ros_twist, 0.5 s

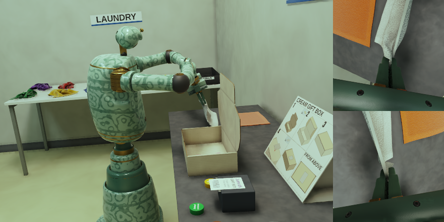R 493 -84 167, 36 -2 -93, 93 -1 36, 3. L 494 118 167, 35 0 -94, -94 1 -35, 3. Base. Camera 269 -1857 638, 1 96 -27, 100 -3 -8

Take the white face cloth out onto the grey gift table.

right_twist: {linear: {x: -0.072, y: 0.000, z: -0.068}, angular: {x: 0.01, y: -0.04, z: 0.00}}
right_gripper: {position: 0.000}
left_twist: {linear: {x: -0.070, y: 0.000, z: -0.067}, angular: {x: -0.01, y: -0.03, z: 0.01}}
left_gripper: {position: 0.000}
cmd_vel: {linear: {x: 0.000, y: 0.000}, angular: {z: 0.000}}
